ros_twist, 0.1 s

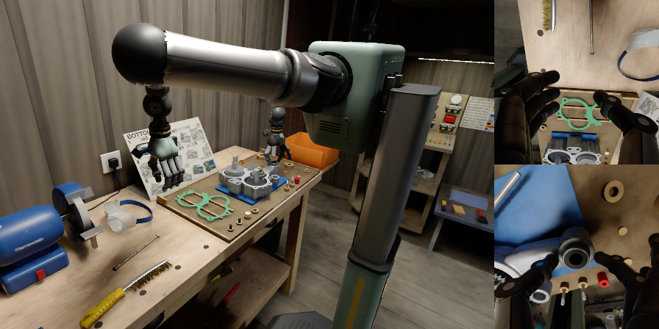R 440 -264 105, -2 -1 -100, -26 -97 1, 45, tips 0 -33 145, 23 90 138, 0 30 146, -23 90 139. L 451 370 232, -1 0 -100, 100 -1 -1, 42, tips 0 31 144, 23 -30 146, 0 -29 146, -23 -29 146. Base. Camera -198 833 632, 54 -74 -40, -80 -60 4

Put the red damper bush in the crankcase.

right_twist: {linear: {x: 0.000, y: 0.000, z: 0.000}, angular: {x: 0.00, y: 0.00, z: 0.00}}
right_gripper: {position: 0.046}
right_thumb: {thumb_x: 0.000, thumb_y: 0.000, thumb_z: 0.000}
right_index: {index_x: 0.000, index_y: 0.023, index_z: -0.016}
right_middle: {middle_x: 0.000, middle_y: 0.000, middle_z: 0.000}
right_ring: {ring_x: 0.000, ring_y: 0.029, ring_z: -0.019}
left_twist: {linear: {x: 0.000, y: 0.000, z: 0.000}, angular: {x: 0.00, y: 0.00, z: 0.00}}
left_gripper: {position: 0.042}
left_thumb: {thumb_x: 0.000, thumb_y: 0.000, thumb_z: 0.000}
left_index: {index_x: 0.000, index_y: 0.000, index_z: 0.000}
left_middle: {middle_x: 0.000, middle_y: 0.000, middle_z: 0.000}
left_ring: {ring_x: 0.000, ring_y: 0.000, ring_z: 0.000}
cmd_vel: {linear: {x: 0.000, y: 0.000}, angular: {z: 0.00}}
